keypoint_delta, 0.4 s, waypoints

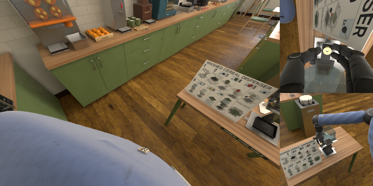R 799 475 296, 5 100 -4, 68 0 73, 30, tips 0 -27 176, 15 25 178, -15 26 178. Base. Camera 686, -1 78 62, 100 1 0

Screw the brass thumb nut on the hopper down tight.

R500500500509500510491500490t500507500i500492500m500491500
